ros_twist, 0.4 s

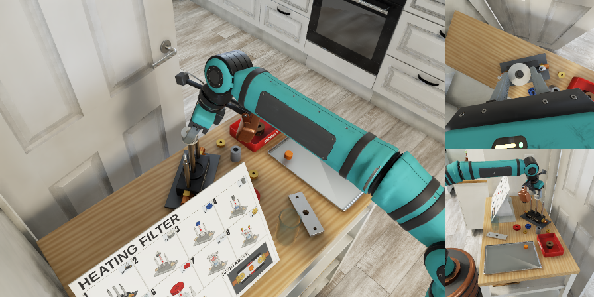R 774 288 218, 27 35 -90, 79 -61 0, 43. Camera 154 507 893, 59 -30 -75, -45 -89 0

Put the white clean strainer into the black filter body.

twist: {linear: {x: 0.000, y: 0.002, z: -0.170}, angular: {x: 0.00, y: 0.00, z: 0.00}}
gripper: {position: 0.030}
